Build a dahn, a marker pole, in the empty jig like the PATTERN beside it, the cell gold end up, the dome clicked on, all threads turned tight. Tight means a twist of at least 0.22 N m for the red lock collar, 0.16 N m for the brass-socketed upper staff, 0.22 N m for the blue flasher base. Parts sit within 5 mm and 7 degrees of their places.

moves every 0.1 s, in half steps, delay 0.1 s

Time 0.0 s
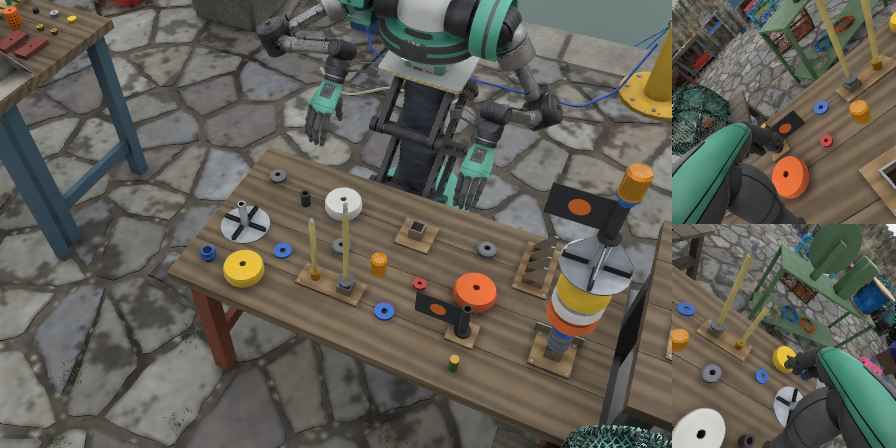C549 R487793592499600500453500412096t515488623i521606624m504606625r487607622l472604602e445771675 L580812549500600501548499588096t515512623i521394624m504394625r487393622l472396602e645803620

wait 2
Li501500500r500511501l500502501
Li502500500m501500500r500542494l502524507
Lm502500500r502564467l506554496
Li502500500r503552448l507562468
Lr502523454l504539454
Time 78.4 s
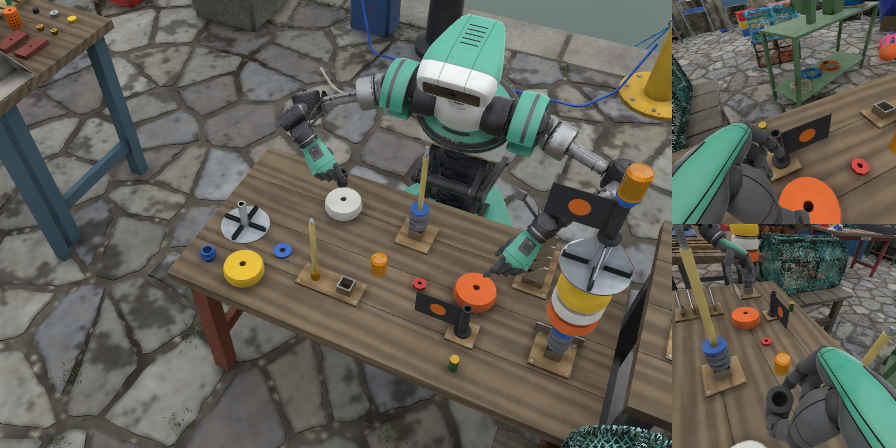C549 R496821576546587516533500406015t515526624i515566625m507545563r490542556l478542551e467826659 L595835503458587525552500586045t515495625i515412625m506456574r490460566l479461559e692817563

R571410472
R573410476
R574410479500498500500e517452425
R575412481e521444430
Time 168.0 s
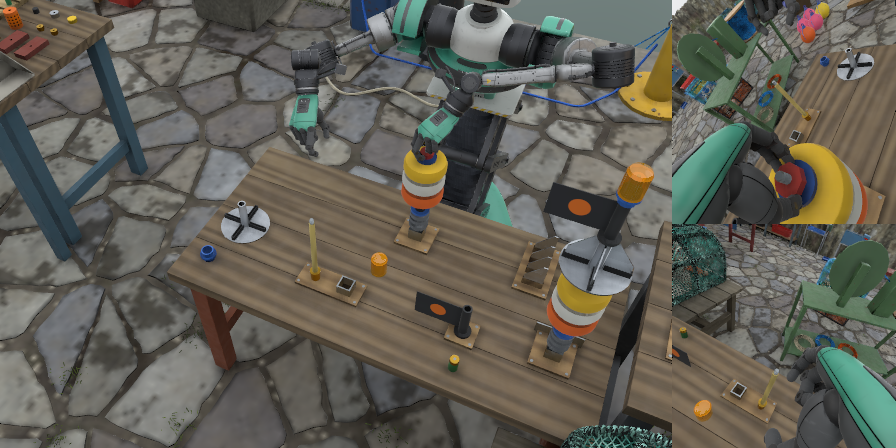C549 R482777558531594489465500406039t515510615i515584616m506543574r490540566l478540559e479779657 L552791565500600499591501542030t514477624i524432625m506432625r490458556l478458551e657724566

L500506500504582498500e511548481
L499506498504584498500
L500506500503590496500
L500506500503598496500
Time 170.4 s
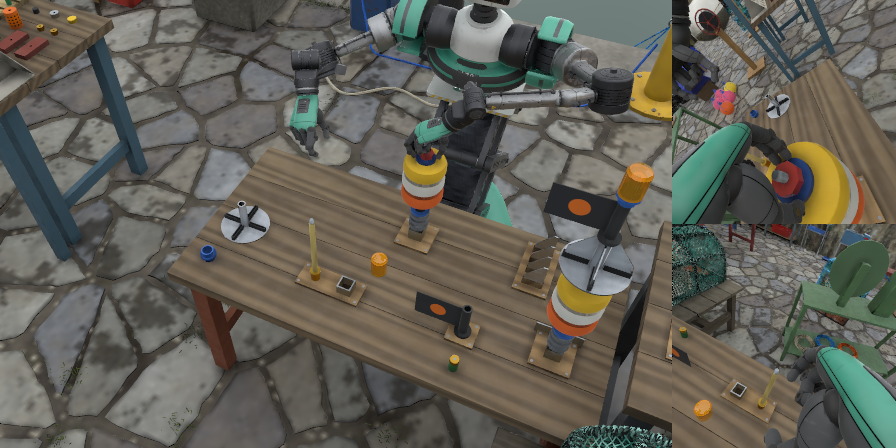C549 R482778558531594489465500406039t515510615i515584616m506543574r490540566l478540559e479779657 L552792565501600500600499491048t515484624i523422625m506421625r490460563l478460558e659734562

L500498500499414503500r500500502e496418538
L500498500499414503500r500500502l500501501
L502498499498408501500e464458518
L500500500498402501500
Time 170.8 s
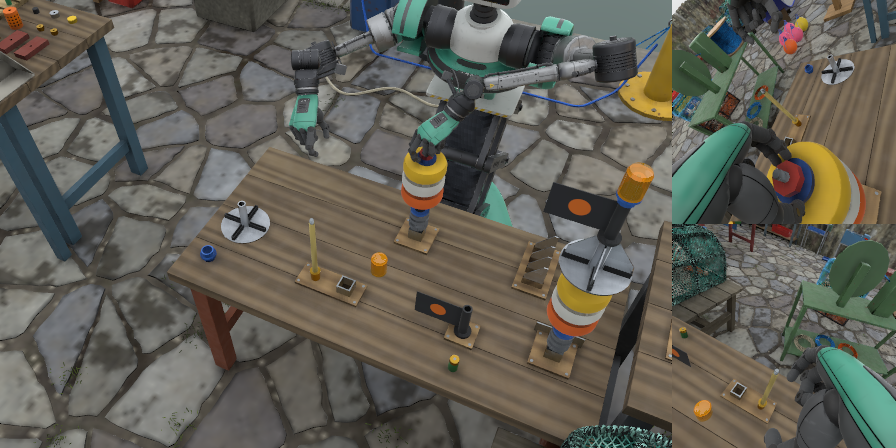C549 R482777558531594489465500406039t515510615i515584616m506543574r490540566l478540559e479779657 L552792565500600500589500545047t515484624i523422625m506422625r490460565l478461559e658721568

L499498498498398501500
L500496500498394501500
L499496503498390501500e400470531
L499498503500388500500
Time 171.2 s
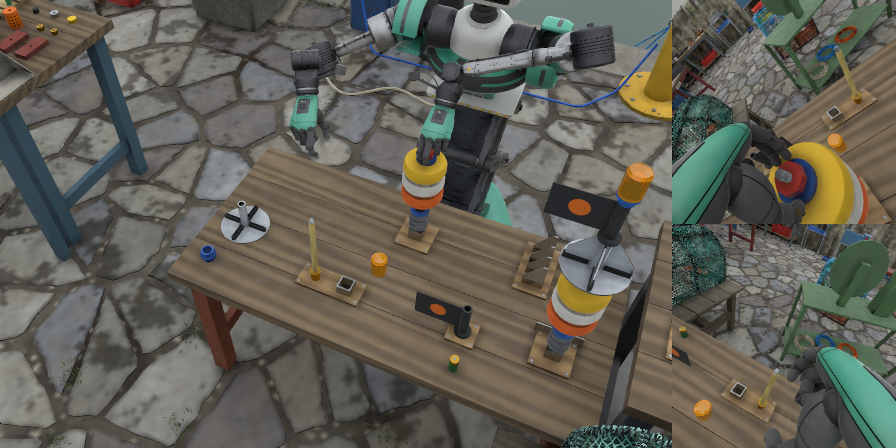C549 R482778558531595489465500406039t515510615i515584616m506543574r490540566l478540559e479779657 L552792565499600500534500594047t515484624i523422625m506422625r490460566l478461560e644715571

L499498503500390500500e402514514
L499500503500390500500t500499500i500501500
L501500502502390499500t500495500i500505500m500505500
L500500504502392499500
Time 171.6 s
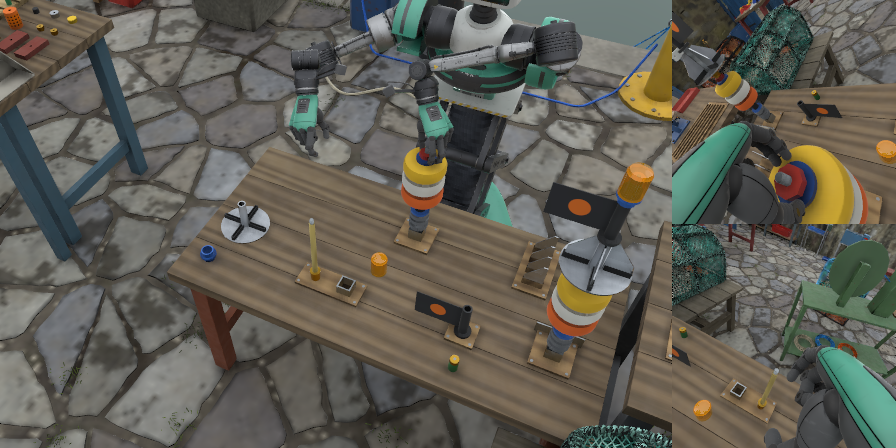C549 R482778558531595489465500406039t515510615i515584616m506543574r490540566l478540559e479779656 L552792565499600500445499583045t515483624i523423625m506422625r490460566l478461560e619717576

L498500505500400500500i500505500
L498500505500412500500t501502500i500505500m500504500e458548492
L501500502502442499500i500505500m500504500
L502500499502476499500t500503500i500505500m500504500e491522491
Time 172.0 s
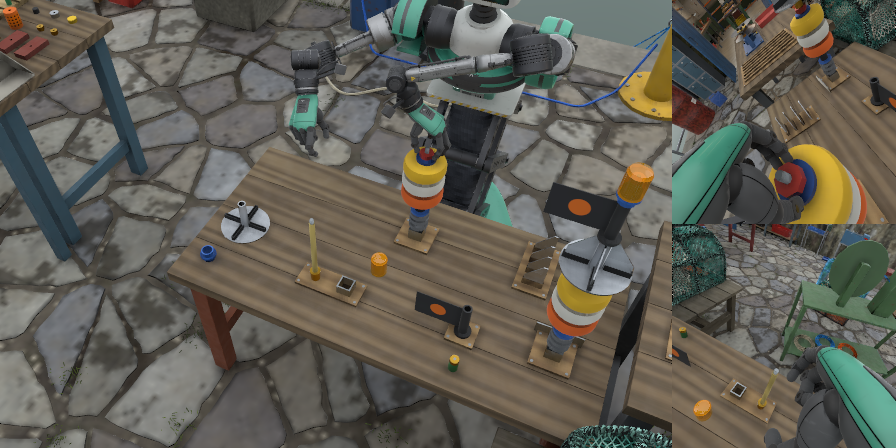C549 R482777558531594489465500406039t515510615i515584616m506543574r490540566l478540559e479779657 L552792566500600500408500538038t515481624i523429625m506428625r490460566l478461560e611723576

L501500502500494500500i500505500m500504500
Li501500500m500504500
Li500499500m500504500
Lm500504500
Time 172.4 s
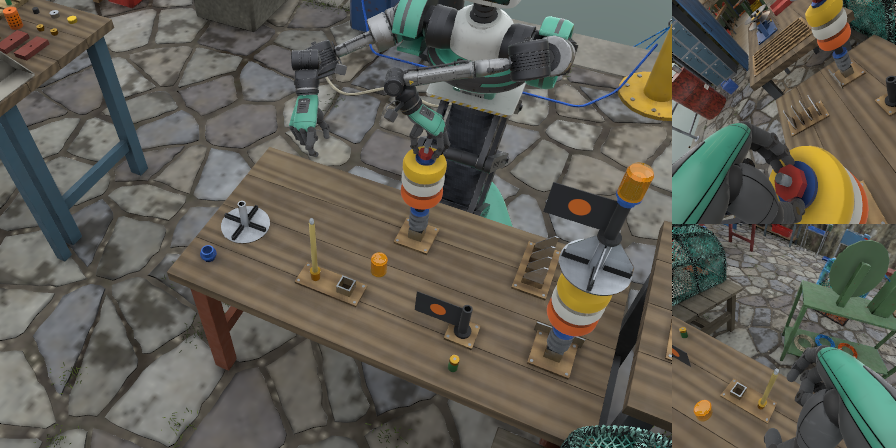C549 R482777558531594489465500406039t515510615i515584616m506543574r490540566l478540559e479779657 L552792566500600500405500533036t515483624i524431626m506433625r490460566l478461560e610726575

Lt500497500i499502500m500501500
Lt501491499i500505499m500502499r500500499l501500499
Lt501486498i499508498m500504498r500500497l501499497
L500498500500502500500t501490498i500506498m500504498
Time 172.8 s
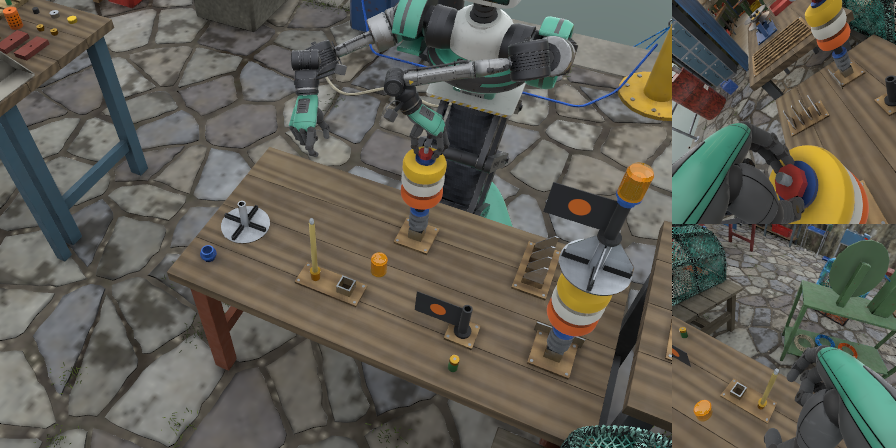C549 R482778558531594489465500406039t515510615i515584616m506543574r490540566l478540559e479779657 L552792566500600500406500533032t515480624i524433625m506433625r490460565l479461559e610726575

L500498500500522500500t500489498i499506498m500505498r500500497e507484505
L502500499500552500500r500500497l500500498e520462513
L502500499500578500500l500500498
L502498499500592500500r500500497l500500498
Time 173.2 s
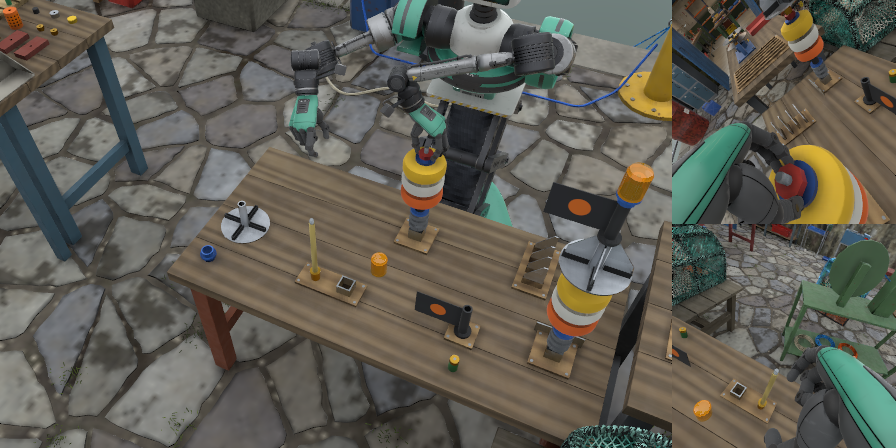C549 R482777558531594489465500406039t515510615i515584616m506543574r490540566l478540559e479779657 L552792565500600500422500563031t515480624i524433625m506434625r491460561l479460555e614720576

L499500498502598499500t500488498i499507498m500505498r500500497l501499498
L499500498501600497500t501486497i499508498m500506498l500499498
L498500501500600500500t501485497i499509498m500507498r500499498l500499498
L498500501500600500500l500500498
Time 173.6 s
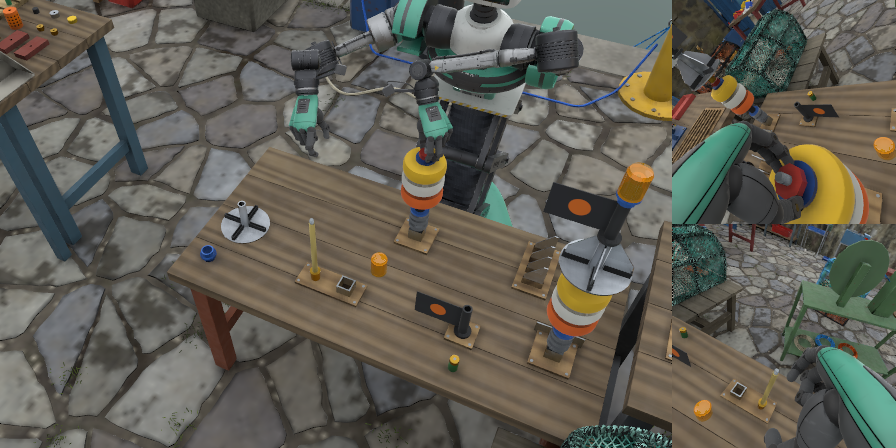C549 R482778558531594489465500406039t515510615i515584616m506543574r490540566l478540559e479779657 L552792565500600500477500597031t515480624i523433625m506434625r491460558l479459553e624718573

L501502502502600499500r499499499l500499498e590512474
L501502502502600499500t500485497r499499499
L501502502502600499500
L499504503502600499500e582542480
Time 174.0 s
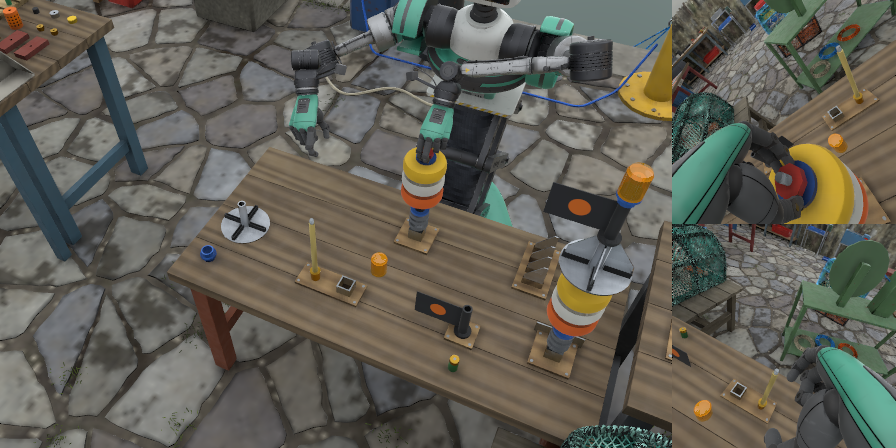C549 R482777558531594489465500406039t515510615i515584616m506543574r490540566l478540559e479779657 L552791565500600501558500582031t515480624i524433625m506434625r490459557l478458551e648723565

L498504501502596499500r500498499
L499504503502594499500
L501504502502588499500e535548485
L501504502502582499500
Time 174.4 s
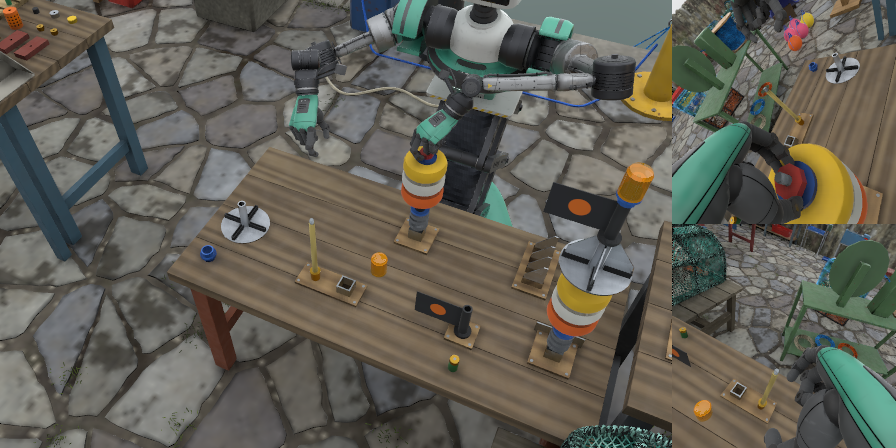C549 R482777558531594489465500406039t515510615i515584616m506543574r490540566l478540559e479779657 L551791565500600500594500533031t515480624i524433625m506434625r490457556l478458551e658730563

L501504502502562499500t500492499i500504499m500503499
L500504500502532499500t499500500i500501500m500500501
L500504500502500499500t499501500i500499500m500499500
L501504502502470499500t499501500i500498500m500498500e497476508
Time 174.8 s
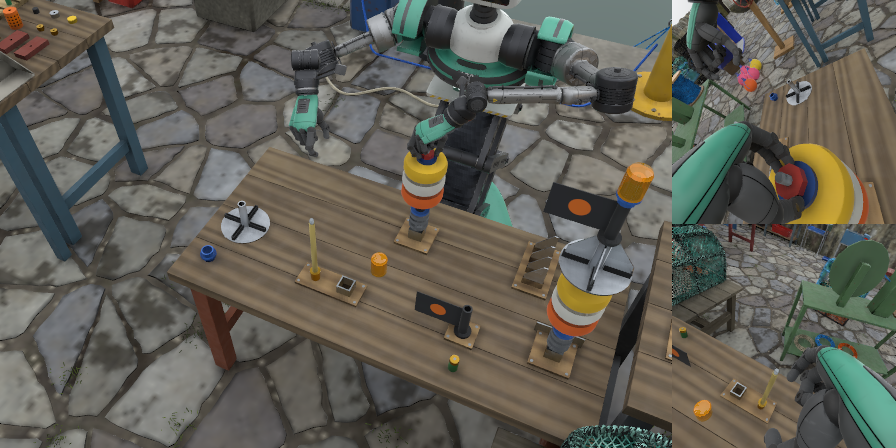C549 R482778558531594489465500406039t515510615i515584616m506543574r490540566l478540559e479779657 L551791565499600499600501499033t515481624i524433625m506434625r490457556l478458551e661738561

L503504501502452499500t500502500i500497500m500497500
L503502501502442499500t501502500i500497500m500497500
L502502499502440499500t501506500i500490500m500490500r500502503l500501503
L502502499500438500500t500503500i500489500m500489500r500501503e473460513
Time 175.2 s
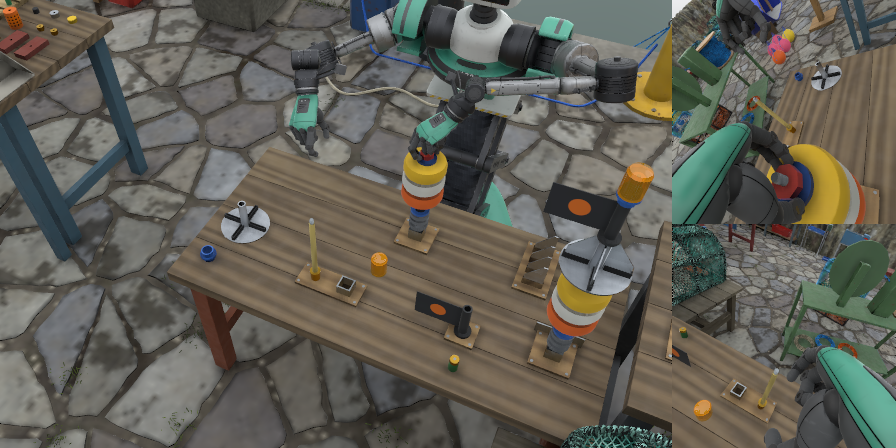C549 R482777558531594489465500406039t515510615i515584616m506543574r490540566l478540559e479779657 L552792565499600500595501533038t515483624i524430625m506430625r490457556l478458551e660732563

L502500499499442498500t500493500i500503500m500498500r500502510l501502508
L502500499500448500500t500492500i500504500m500499500
L499500498500464500500m500499500r500501506
L500498500500484500500t500495500i500505500m500498500
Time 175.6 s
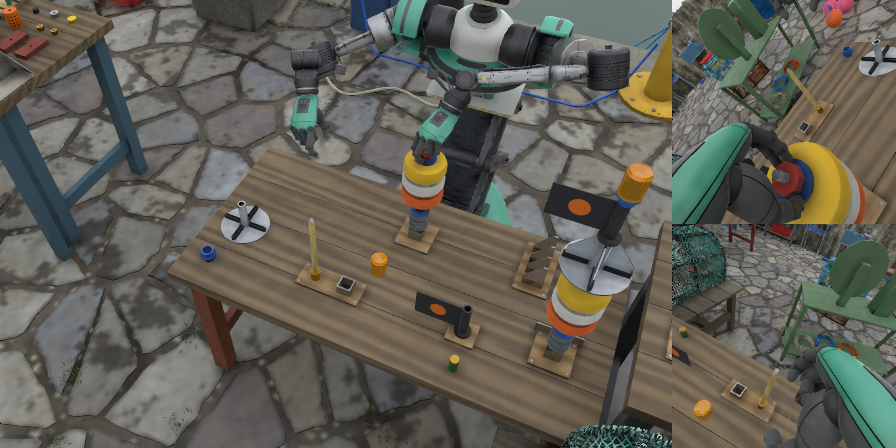C549 R482778558531594489465500406039t515510615i515584616m506543574r490540566l478540559e479779657 L552792565499600500574500567038t515479624i524428625m506424625r490459565l479461559e654725565

Li500499500
Lt500501500i499500500
Lt500494499i499503499m500503500r500500499l500500499
Lt501488497i499507499m500506499r500500497l500500497
Lt501485496i499509498m500507498
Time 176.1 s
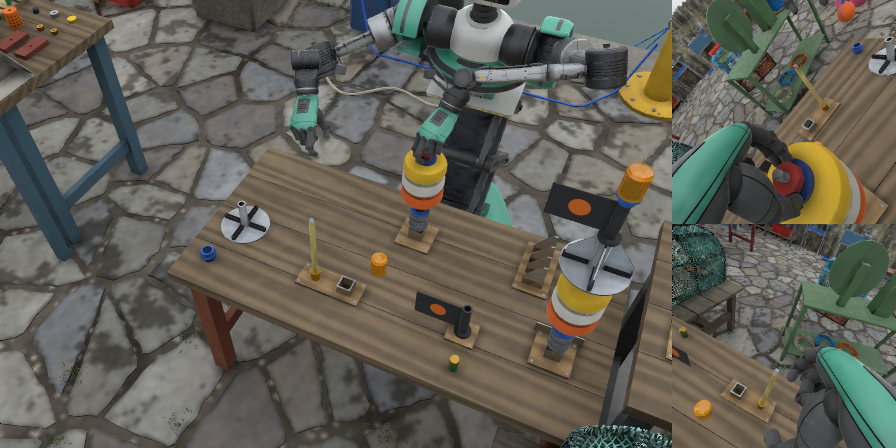C549 R482777558531594489465500406039t515510615i515584616m506543574r490540566l478540559e479779657 L552792565500600500572500569038t515478624i523427625m506422625r490460566l479461559e653725565

L501500497t501489498i500507499m500504499r500500497
Li500508499m500503500r500500497l501499498
Ll501499498
Lr500500497l501499498
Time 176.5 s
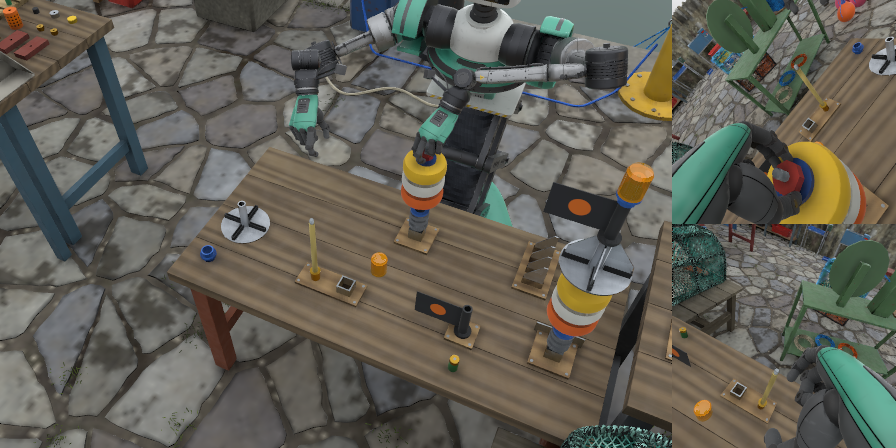C549 R482777558531594489465500406039t515510615i515584616m506543574r490540566l478540559e479779657 L552792565500600500572500569032t515475624i524428625m506427624r490460562l479460556e653725565

Lt500488497i499508498r500500497l500500498
L500500500500502500500t501483496i498510498m500505499l500500498
L500500500500522500500t501481495i498511497m500506498r500499498l500500498
L501502502500544500500t501479494i498513497m500507498l500499499e529518495
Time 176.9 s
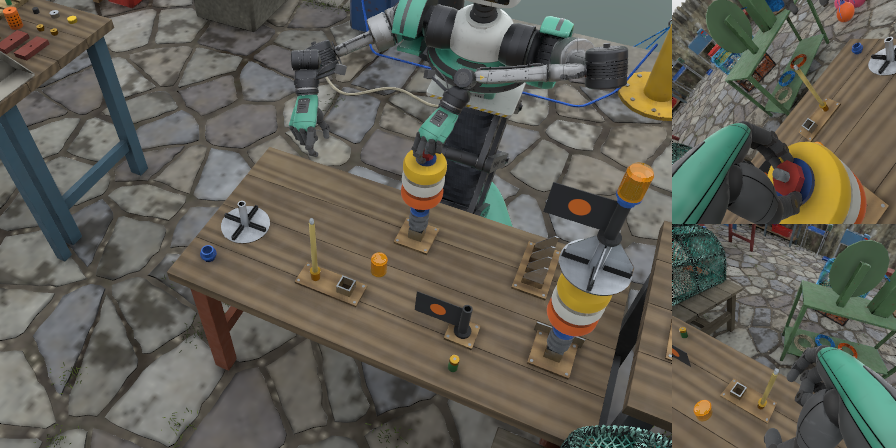C549 R482777558531594489465500406039t515510615i515584616m506543574r490540566l478540559e479779657 L552792565500600500574500568031t516475624i524429625m506428625r490460559l479460553e653725565

L501502502500560500500t500478494i499514497m500507498l500499499
L502502499501568497500t499476493i499515497m500507498r499499499
L500502500502566499500i499516496m500507498
L501502502500560500500t498475492m500508498r500499499
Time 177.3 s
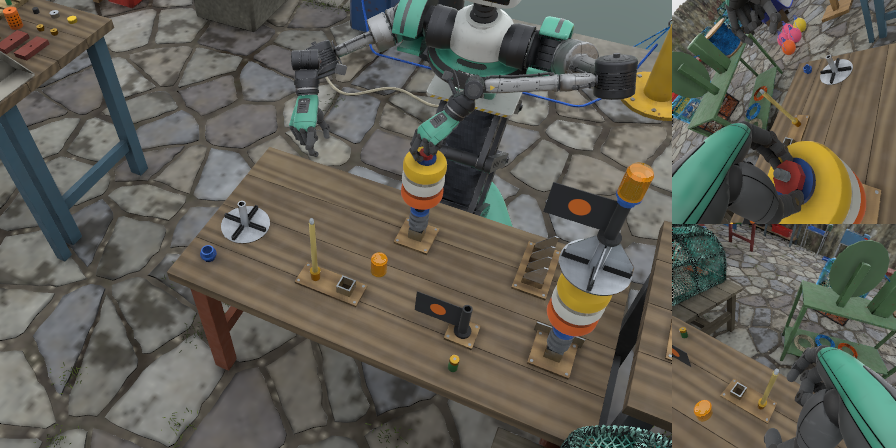C549 R482777558531594489465500406039t515510615i515584616m506543574r490540566l478540559e479779657 L552791565500600500595500530031t518475624i523428626m506429624r490458558l478459552e659730563

L502502504500554500500t497474491i499517495r500499499
L501502502502550499500t497473490i499518495m501509497l500500499e497528490
L501502502501554497500
L502502504501560497500
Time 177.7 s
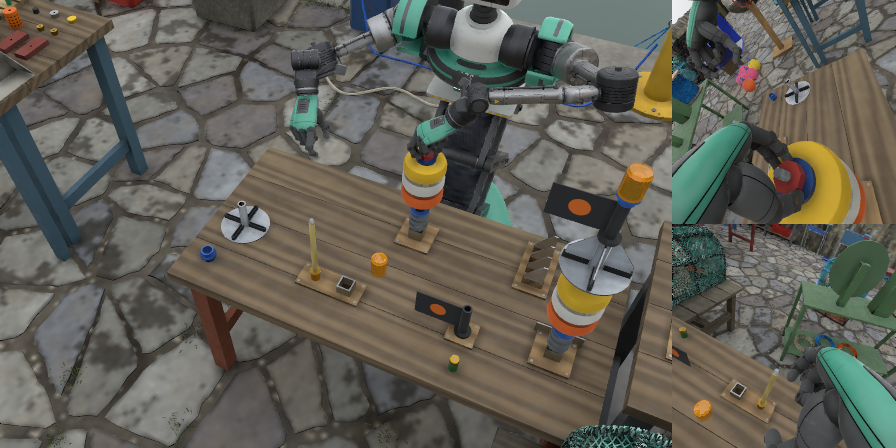C549 R482778558531594489465500406039t515510615i515584616m506543574r490540566l478540559e479779657 L552791564499600500600501493030t518474624i524428625m506429624r490458557l478458551e661737561

L502502504501562497500
L502502504502562499500
L502502504500558500500t495473490r500499499e469524491
L503502501499548498500
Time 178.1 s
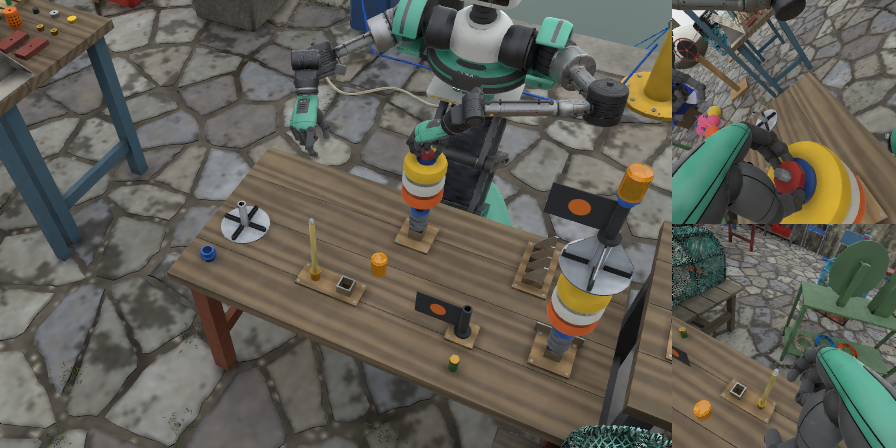C549 R482778558531594489465500406039t515510615i515584616m506543574r490540566l478540559e479780656 L552792564499600501587501452030t520475624i524428625m506430624r490457557l478459551e657745558

L503500501499530498500t494474491i498516496
L500500500
hold
Lt492474491i498514496
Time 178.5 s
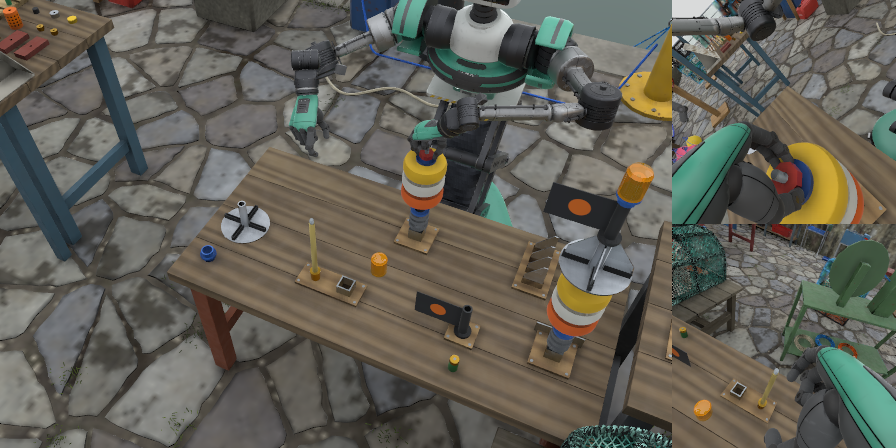C549 R482778558531594489465500406039t515510615i515584616m506543574r490540566l478540559e479779657 L552792565499600501578501437028t519473624i524431625m506429624r490457556l478459551e652747557

L500500500499506498500
L499500498499526498500
L499500498500546500500
L501500497500556500500t491474490
L499500498500554500500e446504500
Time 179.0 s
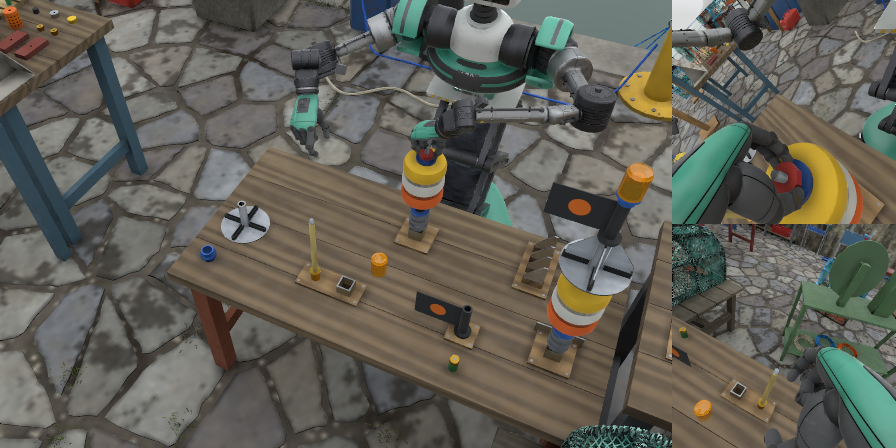C549 R482777558531594489465500406039t515510615i515584616m506543574r490540566l478540559e479779657 L552792565499600501567501425028t520473624i524431625m506429624r490457556l478459551e648749557

L499500498499536498500t488475491m501510497
hold
Lt486475490
L499500498500504500500
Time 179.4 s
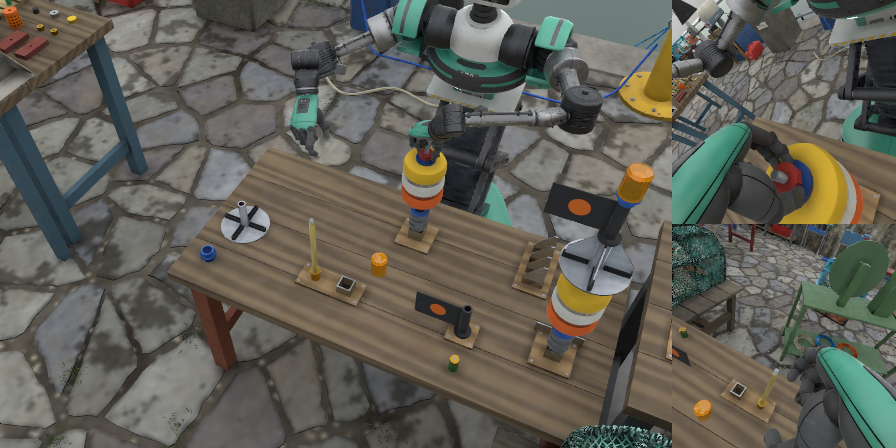C549 R482777558531594489465500406039t515510615i515584616m506543574r490540566l478540559e479779657 L552792565500600501546501411027t521473624i524431625m505429624r490457556l478459551e642750557

L499500498
hold
L500500500498506501500
L499500498498526501500
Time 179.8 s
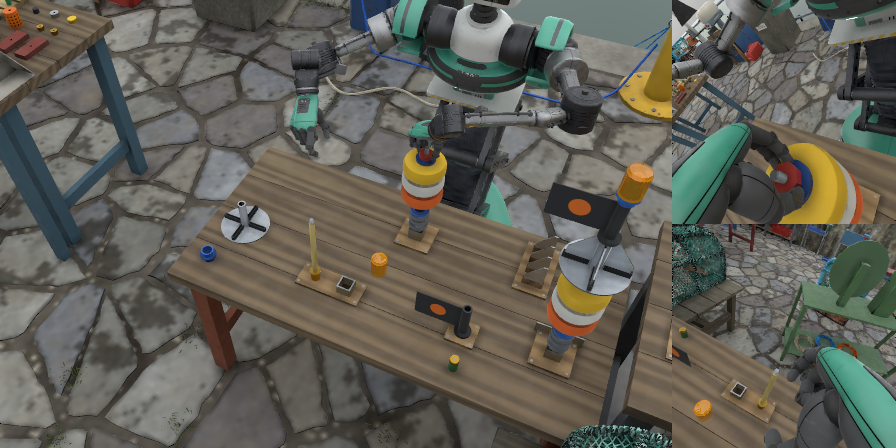C549 R482777558531594489465500406039t515510615i515584616m506543574r490540566l478540559e479779657 L552792564500600501546501411028t520473624i524431625m505429624r490457556l478459551e641750557

L499500498499546498500
L499498498499558498500
L499498498499556498500e443498510
L499498498500536500500
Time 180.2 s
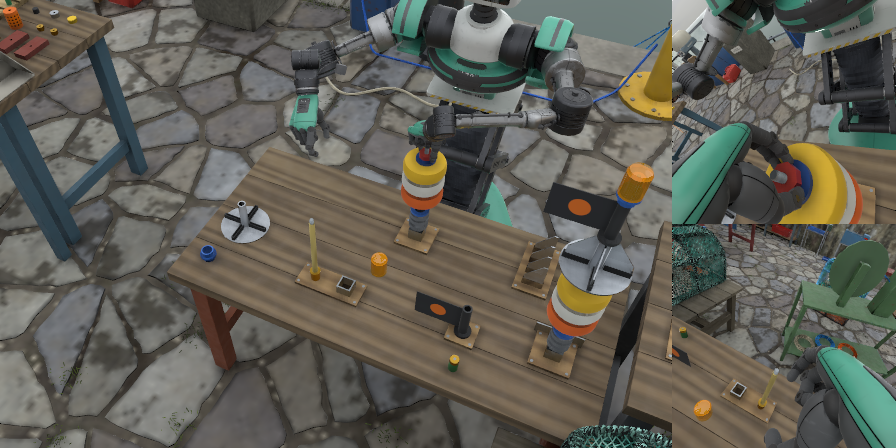C549 R482777558531595489465500406039t515510615i515584616m506543574r490540566l478540559e479779657 L552792564500600500521501402028t520472624i524431625m505429624r490457556l478459551e634751557

L499498498500516500500
hold
hold
L498498501t488476490m502512496
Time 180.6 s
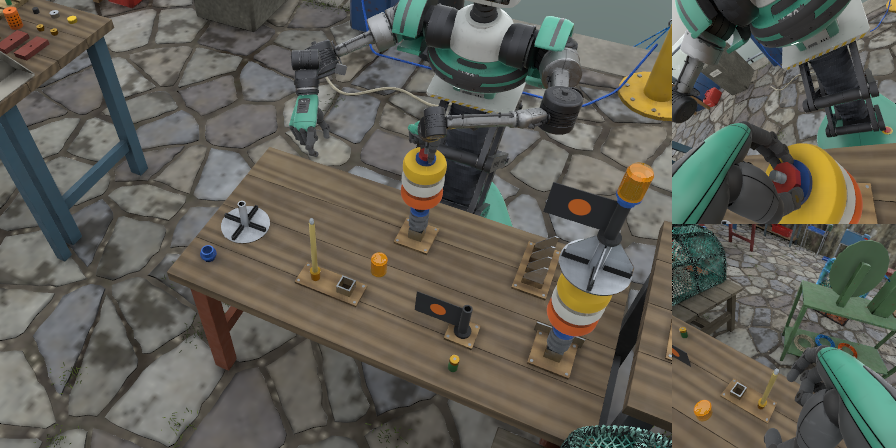C549 R482777558531595489465500406039t515510615i515584616m506543574r490540566l478540559e479779657 L552792564500600501506501400028t518472624i524431625m505428625r490457556l478459551e630751558

Lt494483495i499510498m501509498
Lt496494498i500504499m500503499
L500496500t499500500i500499500m499499500
Lt499501500i500499500m500498500
Lt499501500i500498500m500498500
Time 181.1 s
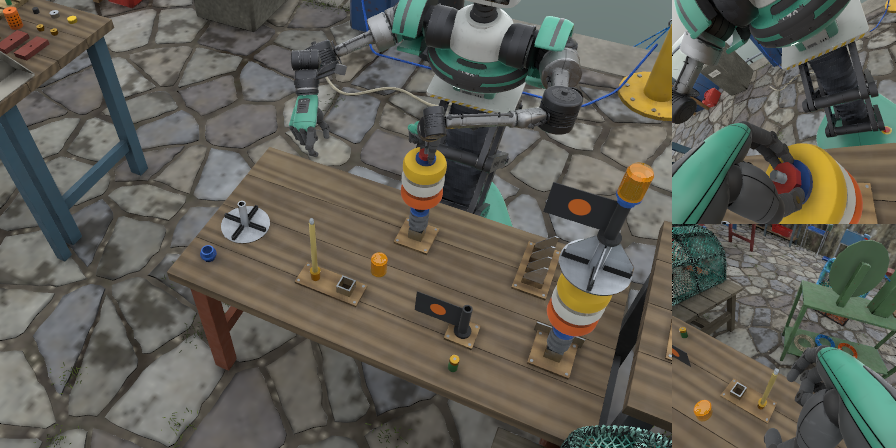C549 R482778558531594489465500406039t515510615i515584616m506543574r490540566l478540559e479779657 L552792564500600501506501400031t520474624i524429625m505427625r490457556l478459551e630751558

Lt499502500i500498500m500498500
Lt498507500i500495500m500495500r500501501l500501501
Lt497512500i499491500m501493500r500500503
Lt497509500i499493500m501495500r500501505l501502505
Li500498500m501499500r500503505l501501504
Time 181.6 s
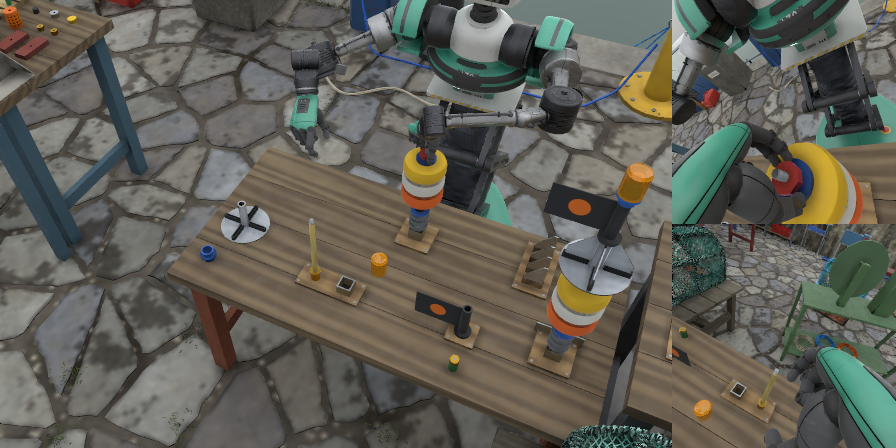C549 R482778558531594489465500406039t515510615i515584616m506543574r490540566l478540559e479779657 L552792564500600500505501400047t517483624i524422625m506420625r490457558l478459552e629751558

Lt498501500m500502500r500502506l501502504
Rt501498502i501503503m500500504 Lr500500503l500500504
Rt501492507i503510508m499505523 Lr500499503l500500504
Rt500485508i504517508m498528544 Lr500500502
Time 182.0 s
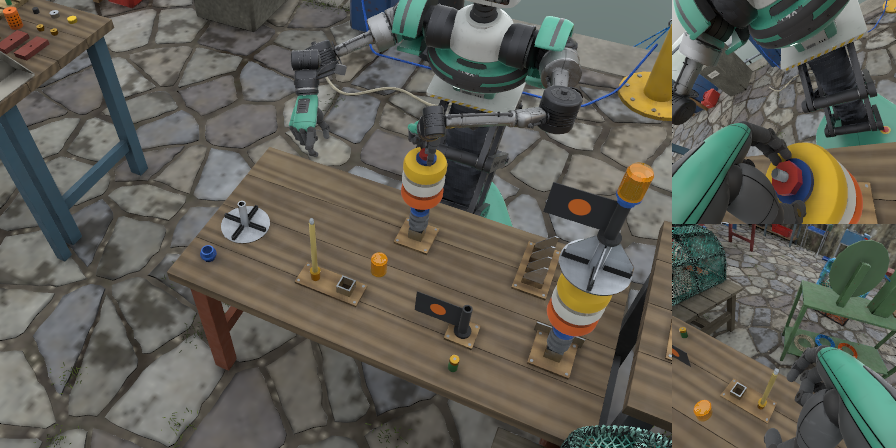C549 R482778558531594489465500406040t515510615i515585616m506543575r490540566l478540559e479779657 L552792564500600500505501400049t515485624i524421625m506421625r490459563l479461557e629751558

Rt499481506i507516506m499552545
Rt500487502i506508502m499556528 Lr500501501
Rt502493500i505503500m502535507
Rt500497500i502502500m502518500
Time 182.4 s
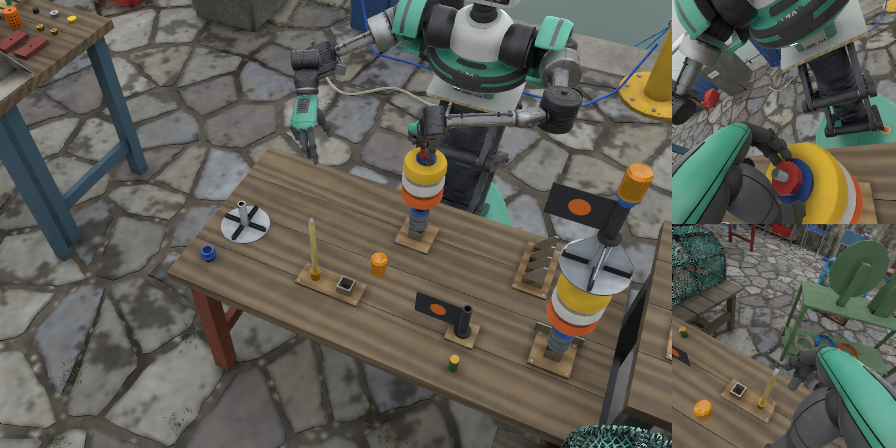C549 R482778558531594489465500406091t515490624i521604625m504589625r490540566l478540559e479779657 L552792564500600501505501400049t515485624i524421625m506421625r490459565l478461560e629751558

hold
hold
hold
hold
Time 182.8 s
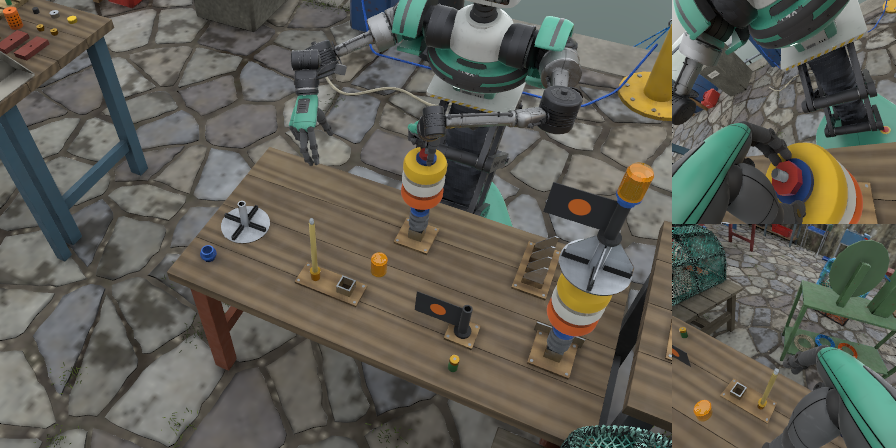C549 R482778558531594489465500406096t515488623i523606624m506606625r490540566l478540559e479779657 L552792564500600501505501400049t515485624i524421625m506421625r490460566l478461560e629751558

R495522494500506500500t500507502i500498501m500497500 L500476500t500503500i500497500m500497500
R489546487500514500500t500513501i500492501m500492500 L504454500t500497500i500503500m500502500
R483572479500520500500t500515501i500488501m500488500 L530454503499500498500t500491500i500509500m500508500
R480590472500524500500t500511500i500490500m500488500 L562472503500500496500t500488500i500512500m500512500e554484492
